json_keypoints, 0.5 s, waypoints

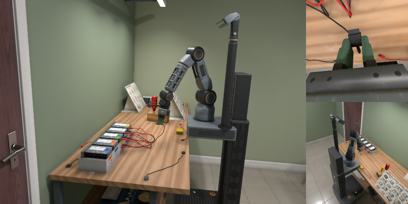R 360 157 147, 17 1 -99, 0 -100 -1, 20. Base. Camera 216 1671 598, 13 -97 -20, -99 -14 3
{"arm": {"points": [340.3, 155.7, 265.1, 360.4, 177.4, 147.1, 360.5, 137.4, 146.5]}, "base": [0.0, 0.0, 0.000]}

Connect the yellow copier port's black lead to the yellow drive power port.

{"arm": {"points": [478.0, 121.0, 230.4, 498.1, 131.6, 112.2, 498.1, 111.6, 112.0]}, "base": [-0.1, 0.0, 0.000]}
